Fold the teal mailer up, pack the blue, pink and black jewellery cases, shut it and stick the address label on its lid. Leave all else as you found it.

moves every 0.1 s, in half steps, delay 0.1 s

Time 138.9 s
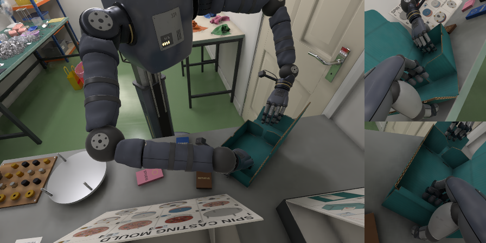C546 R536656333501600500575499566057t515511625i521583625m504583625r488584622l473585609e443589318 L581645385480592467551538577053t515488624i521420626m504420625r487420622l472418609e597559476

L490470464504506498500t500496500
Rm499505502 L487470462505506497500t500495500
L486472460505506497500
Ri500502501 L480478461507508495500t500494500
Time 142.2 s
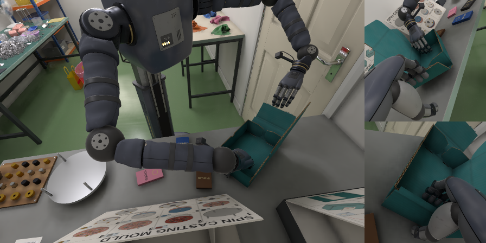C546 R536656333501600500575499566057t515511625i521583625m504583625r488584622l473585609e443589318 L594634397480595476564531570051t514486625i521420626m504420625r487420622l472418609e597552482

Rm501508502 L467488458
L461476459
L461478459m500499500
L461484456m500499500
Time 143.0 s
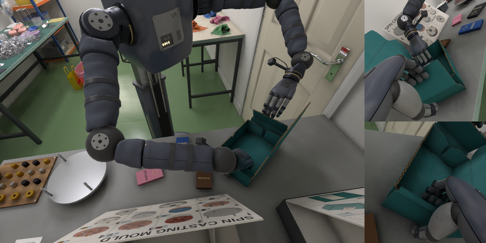C546 R536656333501600500575499566057t515511625i521583625m504583625r488584622l473585609e443589318 L577630380478594475565533568051t514486625i521420626m504420625r487420622l472418609e599551471

Ri498499500m500508502 L470520458499500502500
L482526462
L492532468501500498500i501499499
L494536475506500492500
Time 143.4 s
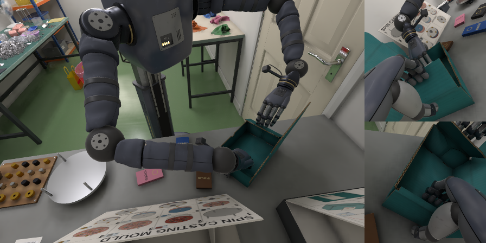C546 R536656333501600500575499566057t515511625i521583626m504583625r488584622l473585609e443589318 L570633371477594475565534568051t514486625i521421626m504420625r487420622l472418609e598554463

L494542482512500489500e496492453
L499546492513500487500i500499500
Ri499499500 L507546498513500487500
L513544506509500492500
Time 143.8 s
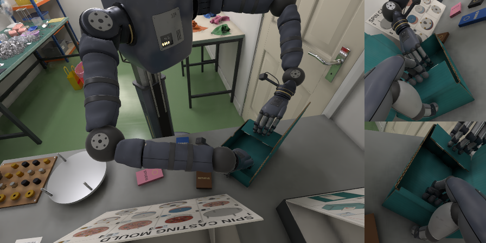C546 R536656333501600500575499566057t515511625i521583625m504583625r488584622l473585609e443589318 L568641368484597481567525570051t514486625i522420625m504420625r487420622l472418609e598554454

L517540511505500497500
Rm501507502 L512528507
L507512501i499501501m500501501
Lm500502501
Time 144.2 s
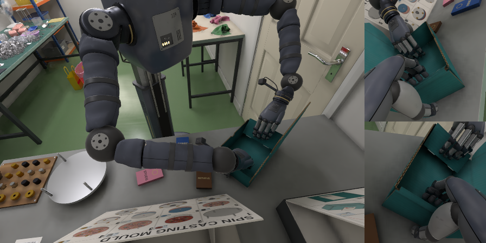C546 R536656333501600500575499566057t515511625i521583625m504583625r488584622l473585609e443589318 L571648370488598485568519571052t514486625i521419625m504419625r487420622l472418609e597556452

hold
Lt501496500i500501500m500501500r500503500l500503500
L505506497501500498500t501495500i500500499r500505500l500504500
L507508495m500500499r500505500l500504500
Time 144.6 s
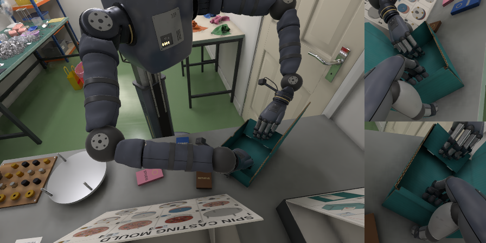C546 R536656333501600500575499566057t515511625i521583625m504583625r488584622l473585609e443589318 L571648370488598485568519571051t515486625i521419626m504419626r487420622l472418609e597556452

L508508493504500498500t500495500r500499500l500504500
L509508495t500496500r500499500l500504500
L509506495503500500500t500496500i500500501l500504500
L508508496501502498500t500496500l500505500
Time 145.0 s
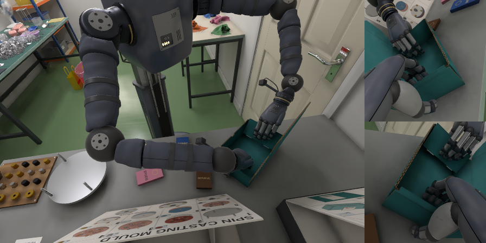C546 R536656333501600500575499566057t515511625i521583625m504583625r488584622l473585609e443589318 L572649370489599487569517571046t515480625i521419625m504419625r487421622l472424609e597556451

L508508496501502498500t500496500l500505500
Rm500507502 L507508495503500500500t500496500l500505500
L507508495504502498500t500496500l500499500
L505508497505504497500t500496500l500499500
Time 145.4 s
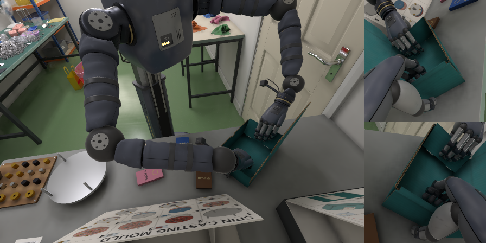C546 R536656333501600500575499566057t515511625i521583625m504583625r488584622l473585609e443589318 L572650369490599488570516570041t515475625i521419626m504419625r487421622l473428609e596556449

L505508497504504498500t500496500
Ri499498501 L503508497503506497500t499496500
L503510497504506495500t499496500
L503508497505504497500t500496500
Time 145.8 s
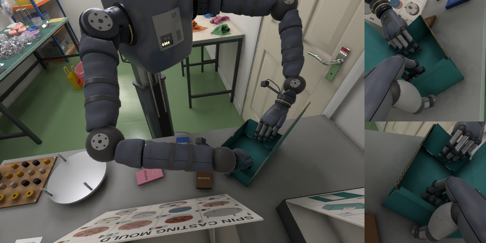C546 R536656333501600500575499566057t515511625i521583625m504583625r488584622l473585609e443589318 L573651369492599490573512568037t515471625i521419626m504419625r487421622l473427609e596555447

L503508497504504498500t500496500
L503508497503506497500t500496500
Ri500498500 L503508497503506497500t500496500
R494528498 L504508498504506498500t500496500i500500499
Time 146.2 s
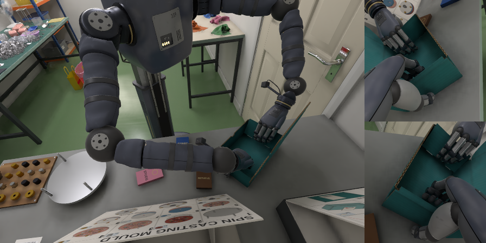C546 R536656333501600500575499566057t515511625i521583626m504583625r488584622l473585609e443589318 L573652369495600493576509565032t515466625i521418626m504419625r487421622l473427609e595554444

R495516496 L504508498504504498500t500498500
R495498496m500506502 Lt501490496i500506499m500503499r500502500l500495500
R497472497 Lt502479491i500513499m500507499r500503499
R500444500i500500499 Lt504470484i500519497m500510498r500505499
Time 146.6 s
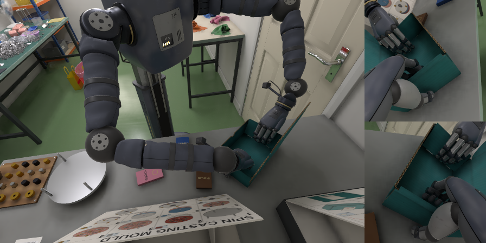C546 R535655332499600499575501566058t515511625i521582626m504586626r488584622l473585609e443588317 L573653369496600495578506563029t515462624i521418625m504419625r487421622l473426609e595554442

R502426501i500501500m500496499 Lt503474486l500501500
R500424500m500494498 Lt503478488i499518497m500509498r500505500l500501500
R500424500i500501500e497464482 Lt502485493i499517497m500508498r500505500
R500428500 Li499517497l500501500
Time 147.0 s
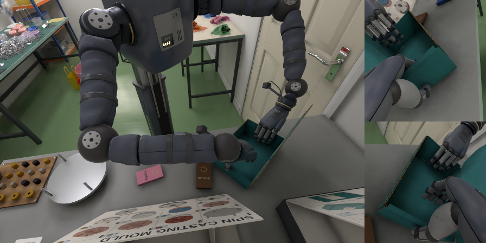C546 R535641332498600498575503566059t515510625i521582626m504586626r488584622l473585609e442583314 L573653369496600495577506563011t515450619i521424625m504425624r487426621l473423609e595554442

R500454500 Lm500507499r500503500
R500484500 Lt503484492
Li500516496r500503499l500501500
hold
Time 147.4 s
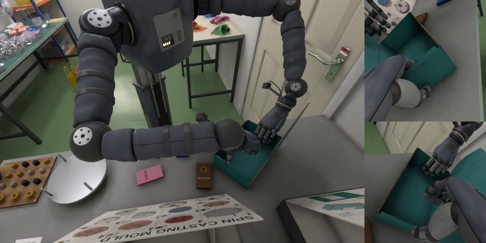C546 R535630332498600498575503566058t515510625i521582625m504583625r488584622l473585609e442578312 L573653369496600495578506563009t515451620i521426625m504427624r487428621l473424609e595554442

Li500516496m501507498r501504499
hold
L499498502
L497498503
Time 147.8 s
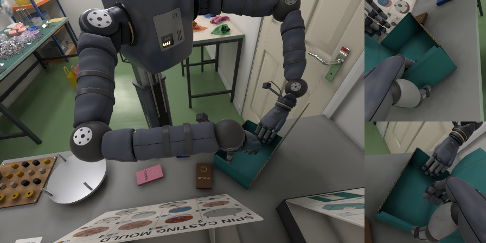C546 R535630332497600498575503566058t515510625i521582625m504583625r488584622l473585609e442578312 L573653369496600495578506563009t516451620i522426625m504427624r488429621l473424609e595554442

Lt503484493i499516496l500501500
L499500502
hold
hold
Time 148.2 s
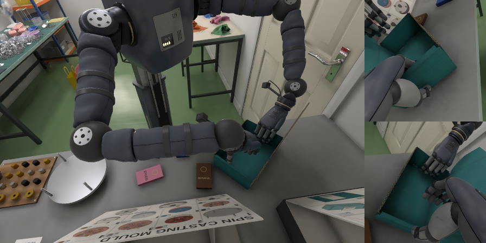C546 R535630332497600498575503566058t515510625i521582625m504583625r488584622l473585609e442578312 L573653370496600496578506563009t516451621i521426625m504428624r488429621l473425609e595554442

R502496520502512491500t500504500i500494500m500494500r500494500l500495500 Li499517496m500508498l500501500
R503492541505524484500t500511500i500488500m500488500r500488500l500489500
R502490548507528482500i500488500m500488500r500488500l500489500 L500500500
R504490547508528481500t500511500i500488500m500488500r500488500l499490500 L498502499
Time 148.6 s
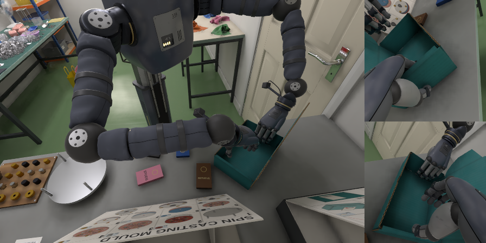C546 R536629338505600500582496557044t515516625i521575625m504575625r488576622l473578609e438579312 L573653370496600496578506563008t516451621i521427625m504428625r488430621l473426609e595554442

R504490547508528481500t500511500i500489500m500488500r500488500l500489500
R505492548508528481500t500511500i500495500m500495500r500495500l500490500 L500502500
R505492548508528481500t500505500i500495500m500494500r500495500l500495500
R504490549508528481500t500505500l500497500
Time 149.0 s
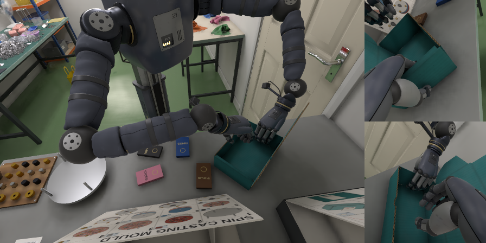C546 R538627348520598503591480537020t515529625i521564625m504564626r488564622l473565610e431583314 L573654369496600496578506563008t516451621i521427625m504428625r488430621l473426609e595554442

R507492549507528482500t501506498i500495499m500496499 L499502502
R509494546507528482500t500502500i500499500m500499500 Lt502484493i500517495m500507497r500503499l500501500
R513496544505530481500t500501500 L500502500
R517498542502530481500
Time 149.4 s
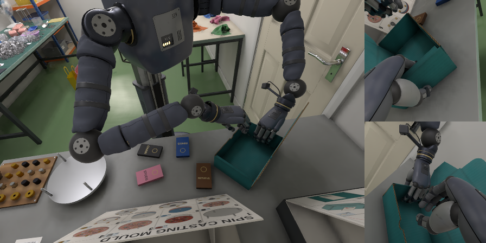C546 R540625359534594503593466516012t515533624i521560625m504561625r488562622l473564610e427595322 L573654369496600496577506563008t516451621i521427625m504429624r488430621l473426609e595554442

R521502540501530483500 L500502500t502483492i499518495m500508497l500501500
R524504537499530482500
R529508534499530482500
R535512530497530482500e520562603
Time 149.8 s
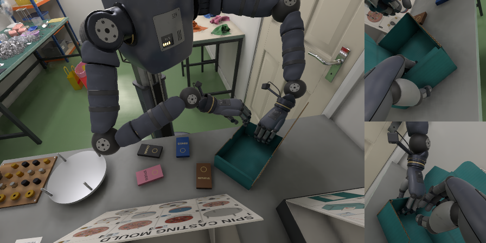C546 R545625367547588495588453494013t515533625i521561625m504561626r488562622l473564610e428612339 L573654369496600496577506563008t516452622i521428625m504429624r488431620l473427609e595555442

R539514529495532483500e525554610 L500502500
R540516530494532485500
R543516530494532485500
R544516528494530485500 L500504500t502482491l499501500
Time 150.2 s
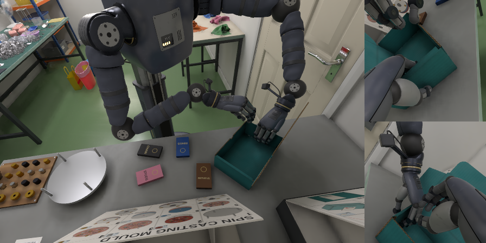C546 R554628373554582481578442475013t515533625i521561625m504561626r488562622l473564610e433624363 L573654369496600495578506563008t516452622i521428625m504430624r488431620l473427609e595555442

R544518528494530485500
R540516527494528485500
R525508517498518490500 L500504500l500502500
R508502506498506496500
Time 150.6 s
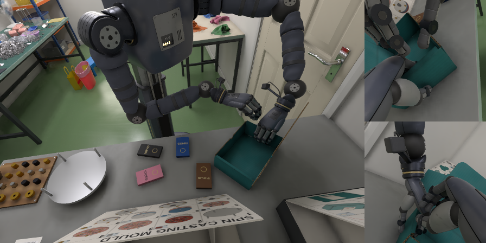C546 R563631379557575466564434462013t515533625i521561625m504561626r488562622l473564610e441627388 L573654369496600495577506563007t516451622i521429625m504430624r488431620l472428609e595555442

hold
hold
hold
hold
R492506488500494500500
